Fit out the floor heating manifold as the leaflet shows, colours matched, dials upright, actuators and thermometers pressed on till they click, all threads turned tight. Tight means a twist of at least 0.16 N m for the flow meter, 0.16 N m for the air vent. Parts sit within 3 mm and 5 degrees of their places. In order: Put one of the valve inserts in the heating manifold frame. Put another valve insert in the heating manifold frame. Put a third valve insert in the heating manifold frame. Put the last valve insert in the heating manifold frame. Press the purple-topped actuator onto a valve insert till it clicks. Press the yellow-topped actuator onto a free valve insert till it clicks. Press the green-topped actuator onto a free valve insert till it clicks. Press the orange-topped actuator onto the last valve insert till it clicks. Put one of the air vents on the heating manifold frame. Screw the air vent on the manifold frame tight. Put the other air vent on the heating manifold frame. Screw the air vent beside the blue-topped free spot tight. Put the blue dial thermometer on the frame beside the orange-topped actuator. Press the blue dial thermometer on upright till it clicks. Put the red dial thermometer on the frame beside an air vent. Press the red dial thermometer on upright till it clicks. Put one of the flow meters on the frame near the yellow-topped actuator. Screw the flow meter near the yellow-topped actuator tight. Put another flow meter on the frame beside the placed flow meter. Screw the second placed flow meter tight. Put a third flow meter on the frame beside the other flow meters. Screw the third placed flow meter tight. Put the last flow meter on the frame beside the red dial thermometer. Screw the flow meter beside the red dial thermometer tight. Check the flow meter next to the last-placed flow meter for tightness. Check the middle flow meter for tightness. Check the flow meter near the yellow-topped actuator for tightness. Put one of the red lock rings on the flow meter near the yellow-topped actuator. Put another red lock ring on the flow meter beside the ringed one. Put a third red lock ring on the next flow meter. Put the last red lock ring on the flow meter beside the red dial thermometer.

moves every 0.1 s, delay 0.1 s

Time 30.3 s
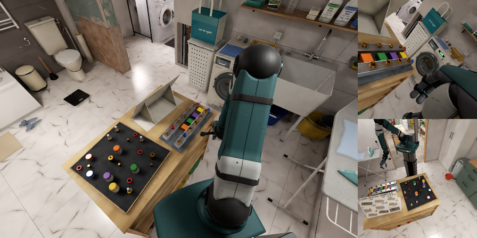C552 R549693376500600500520500598027t515526625i523568625m506568625e545554333 E482552

B506501533
B503501518
R501499499
hold
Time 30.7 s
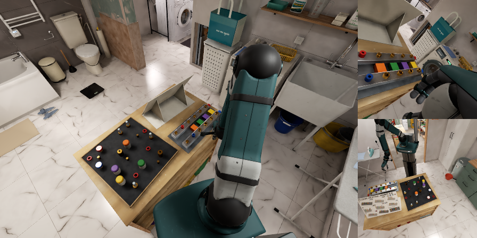C552 R549693376500600500520500598027t515526625i523568625m506568625e544554333 E482552

hold
hold
R487505497500497500500 B500500500
R474511494500493500500
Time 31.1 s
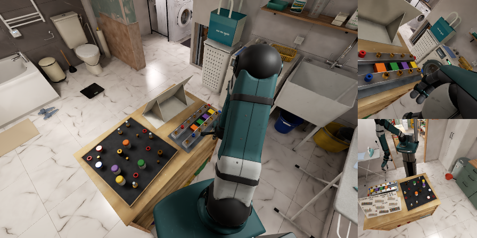C552 R545694375500600500517500599027t515526625i523568625m506568625e543554334 E482552

R461517491500489500500
R453520490500487500500
R449521489500486500500
R448521488500485500500
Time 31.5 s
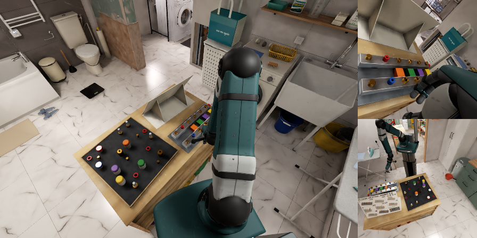C552 R530701371501600500501500600027t515526625i523568625m506568625e533561341 E482552

R447521488500485501500
R446521488500485501500
R446521488500484501500
R446521488500484501500
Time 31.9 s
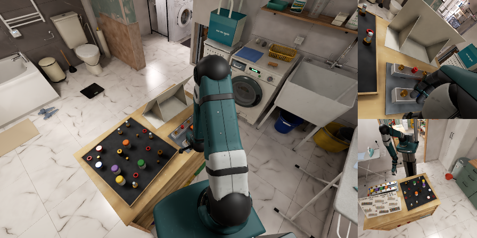C552 R507711366501600500476500597027t515526625i523568625m506568625e518569346 E482552

R447521488500484501500
R447521488500485501500
R447521487500485501500
R447522487500485501500
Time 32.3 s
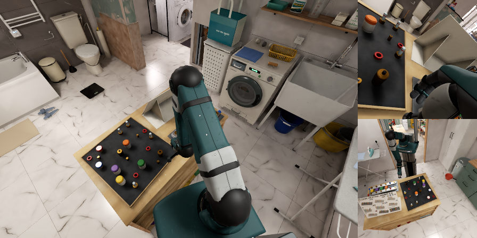C552 R486720361500600500456500590027t515526625i523568625m506568625e500578346 E482552

R448522488500485501500
R450523488500486501500
R460521490500489501500
R471517492500493501500
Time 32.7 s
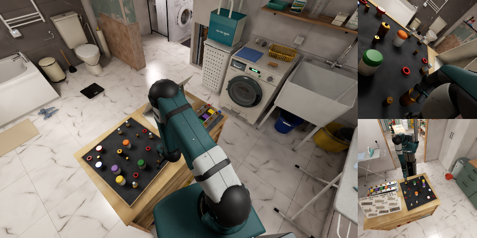C552 R470728357500600500442500582027t515526625i523568625m506568625e486588342 E482552

R484509496
R494503498500499500500
hold
R499500499500500500500
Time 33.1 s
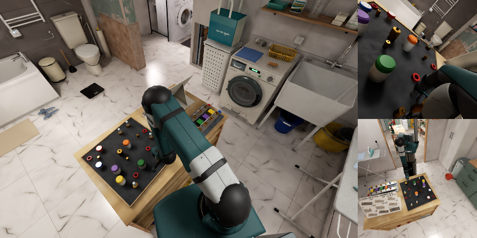C552 R466731356500600500440500580027t515526625i523568625m506568625e483590340 E482552

R499502500
R500510499
R501519499
R501523499
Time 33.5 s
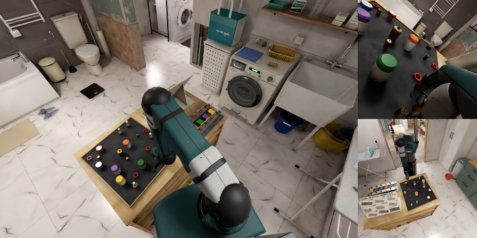C552 R466736355500600500440500580027t515526625i523568625m506568625e482594341 E482552

R500521500
R500513499
hold
R500500500
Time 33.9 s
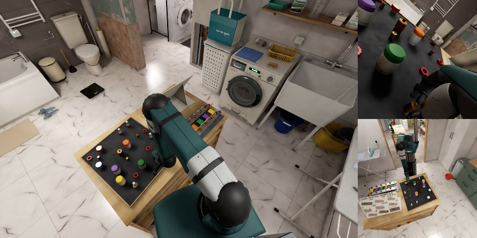C552 R466740355500600500440500580027t515526625i523568625m506568625e481600342 E482552

hold
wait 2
Rt500507500i500496501m500496501
hold
Ri500495500m500495500
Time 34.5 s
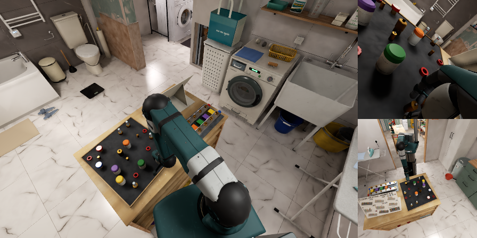C552 R466740355500600500440500580020t515530625i524565626m506566626e481600342 E482552

Rt500505500i500493500m500494500
Rt500505500i500493500m500494500
Rt500505500i500494500m500495500
Rt500505499i500493499m500494499
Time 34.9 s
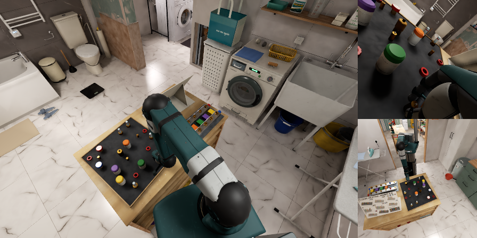C552 R466740355500600500440500580009t515535625i524559626m506560626e481600342 E482552

Ri500496499m500498499
Rt501510497i499495498m500496498
Rt502516494i498493497m500494496
R501493501t502517494m500493496
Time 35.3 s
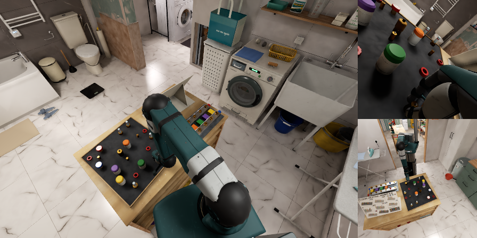C552 R466740355500600500440500580006t515537624i524557626m506559625e481600342 E482552

R502479502i498491497m500492496
R508468507500503500500
R518462516500507500500
R529467526500510500500
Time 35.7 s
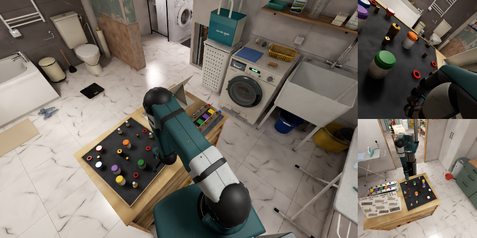C552 R471727360500600500445500583006t515537624i524556626m507559625e486589342 E482552

R537476533500513500500
R541486537500514500500
R542492538500514500500
R543496539500514499500
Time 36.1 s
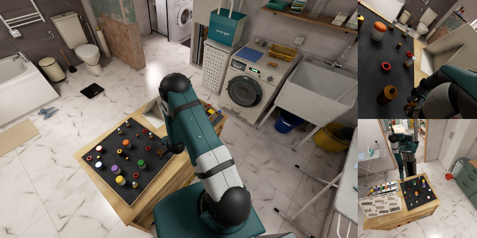C552 R484722373500600500460500592006t515537624i524556626m507559625e500581347 E482552

R544498540500513499500
R545499540500513499500
R545499539500513500500
R545500538501512500500
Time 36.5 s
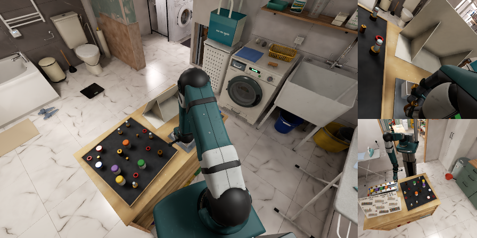C552 R503721391500600499480501598006t515537624i524556626m507559625e514581351 E482552

R544499538501511500500
R544499538500510499500
R544499538500510499500
R545499538500510500500
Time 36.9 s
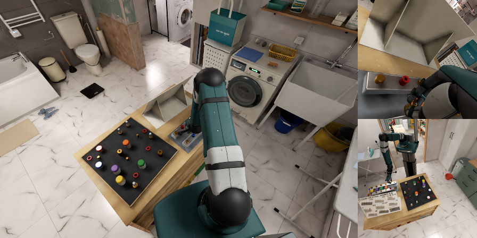C552 R520721407500600500495500600006t515537624i524556626m507559625e526583354 E482552

R545499538501509500500
R544499538501508500500
R543499538500508500500
R543499538500508500500
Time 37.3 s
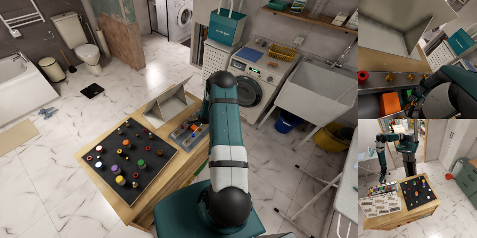C552 R535721421500600499505501600006t515537624i524556626m507559625e536588356 E482552

R544499538501507500500
R544499537501506499500
R543499537501506499500
R543500538501506500500
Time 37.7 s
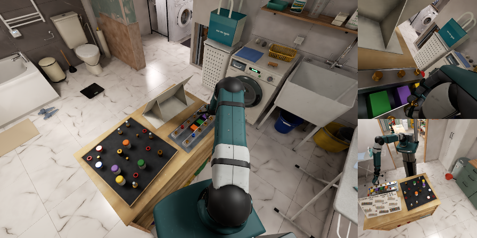C552 R554721439500600500516500599006t515537624i524556626m507559625e544596358 E482552

R543502538501506500500
R538503533500505500500
R530505525500504500500
R518505516
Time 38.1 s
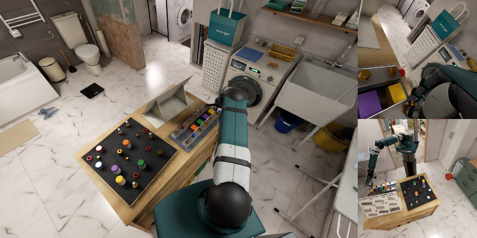C552 R567722450500600499522501597006t515537624i524556626m507559625e550610358 E482552

R509503507
R502501502
hold
R500500500501500500500
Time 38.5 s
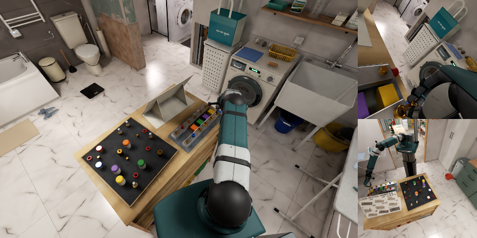C552 R569723453500600499523501597006t515537624i524556626m507559625e551613358 E482552

hold
hold
R499500500
R499502500
R499504500
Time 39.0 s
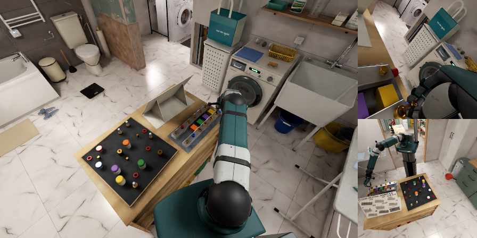C552 R569724453500600500523500597006t515537624i524556626m507559625e551614358 E482552

R500505500
R500505500
R500506500
R500506500
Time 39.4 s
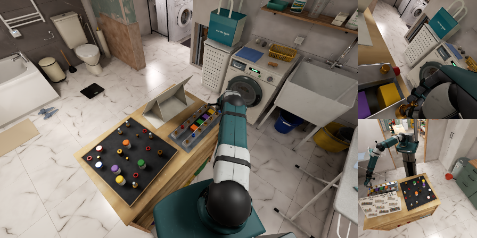C552 R569726453500600500523500597006t515537624i524556626m507559625e551616358 E482552

R500506499
R500505500
R500506500
R500506500
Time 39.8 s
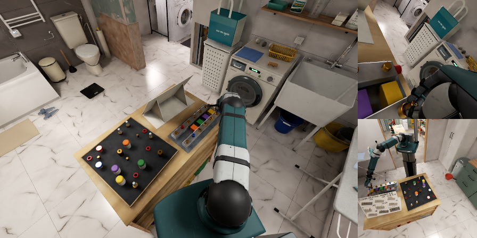C552 R569728453500600500523500597006t515537624i524556626m507559625e551618358 E482552

R500506499
R500506499
R500505499
R500503500t503516494m499492497
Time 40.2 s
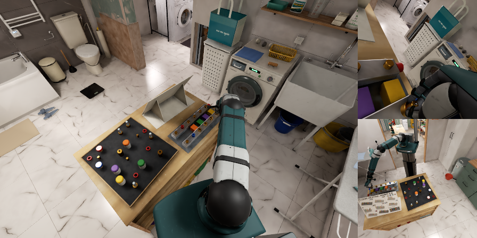C552 R569731452500600500523500597006t515537624i524556626m507559625e551621358 E482552

hold
hold
Rt502511496i499494498m500494498
Rt500503499i500498499m500498499
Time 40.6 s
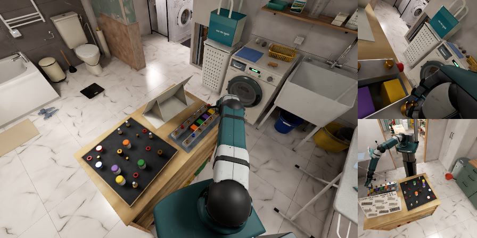C552 R569731453500600500523500597006t515536624i524556626m506559625e551621358 E482552

Rt500499500i500502500m500502500
Rt500497500i500504500m500504500
Rt500496500i500507500m500506500
Rt500490500i501514500m500511500
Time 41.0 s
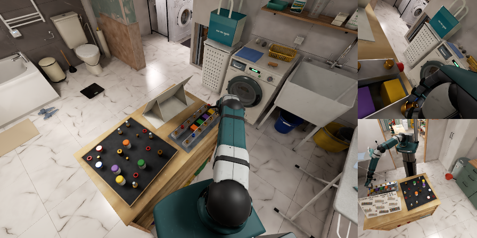C552 R569731453500600500523500597014t515532624i524560625m506563625e551621358 E482552

Rt500492500i500514500m500511500
R500501500t500495500i499507500m501510500
Ri499500500m501500500
Rm500496500
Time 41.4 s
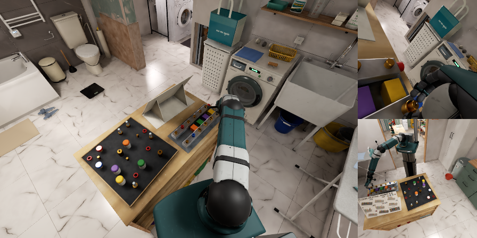C552 R569731452500600500523500597029t515526624i524569625m507571625e551621358 E482552

R500496500
R500484500
R497470498
R486463493500498500500
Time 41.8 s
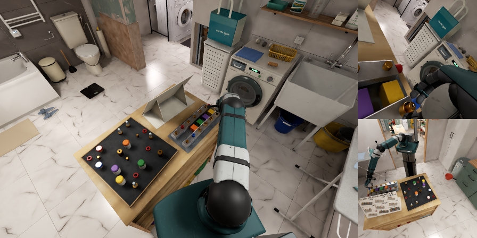C552 R568723452500600501523499597027t515526624i524568625m506568625e551614358 E482552

R473464487500496500500
R461471481499494500500
R452479477499493500500
R447486476499492500500
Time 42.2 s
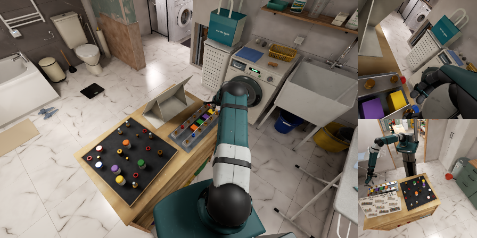C552 R552712444500600501514499599027t515526624i524568625m506568625e545595357 E482552

R446490477499491500500
R444492477499491500500
R444493478500491500500
R443493478500491500500
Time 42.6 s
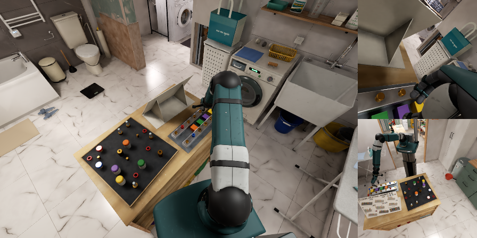C552 R531709434500600501501499600027t515526624i524568625m506568625e534585355 E482552

R443493479499490500500
R443493480499490500500
R443493481499490500500
R443493481499490500500
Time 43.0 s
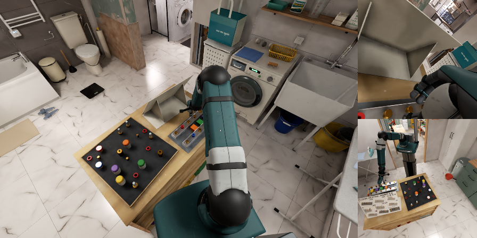C552 R511706426500600500488500599027t515526624i524568625m506568625e523579352 E482552

R442493481500489500500
R441492482500489500500
R441493482500489500500
R442493484500489500500
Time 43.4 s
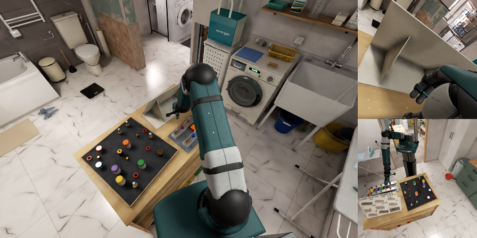C552 R488703419500600500473500596027t515526624i524568625m506568625e512575348 E482552

R441493484500489500500
R441492485499489501500
R441493485499490501500
R441493486500490501500
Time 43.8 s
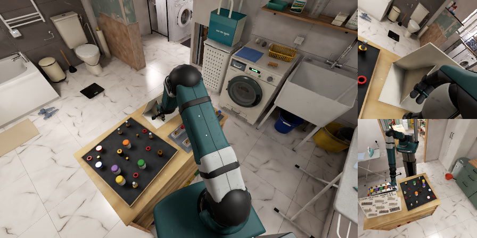C552 R465700413500600500458500591027t515526624i524568625m506568625e501574343 E482552

R441494486500489500500
R440496488500489500500
R441500488500490500500
R443509489500491501500
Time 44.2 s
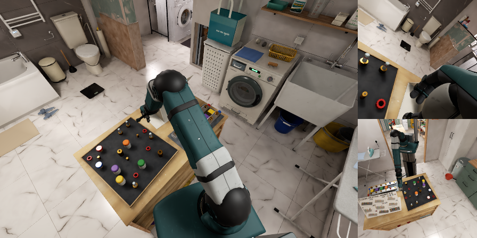C552 R441699407501600500445500584027t515526624i524568625m506568625e490577339 E482552

R448520490500492501500
R462536493500494500500
R477548496
R490556498500499501500
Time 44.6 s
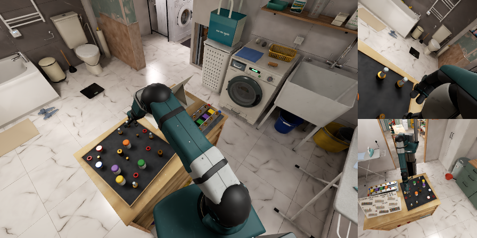C552 R426712404501600499438501578027t515526624i524568625m506568625e481591340 E482552

R497555499
R501547499
R501535500
R501519500
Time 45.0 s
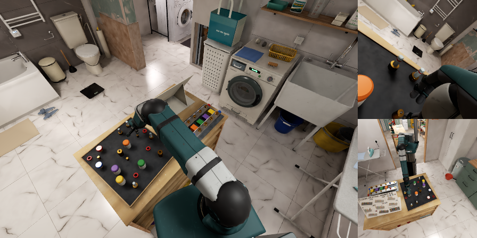C552 R425731404500600499438501578027t515526624i524568625m506568625e479608342 E482552

hold
R501500500
hold
R501502500
